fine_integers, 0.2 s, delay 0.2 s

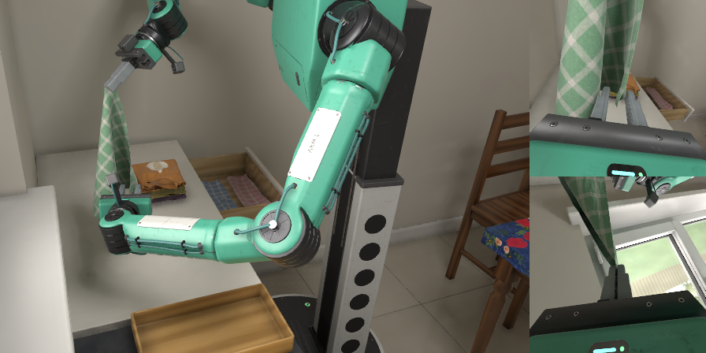R 556 6 1235, 66 49 -58, -45 87 22, 2. L 532 40 982, -12 -99 -11, -99 12 1, 26. Base. Camera 524 1142 1633, -25 -84 -49, -97 25 7
55589,639,123542,-3991,21960,5110,156,53217,4014,98175,12039,-13348,10645,2583,0,0,0

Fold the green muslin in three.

55602,605,123531,-4002,21958,5117,36,53146,4165,98178,12040,-13349,10643,2584,-2,2,3
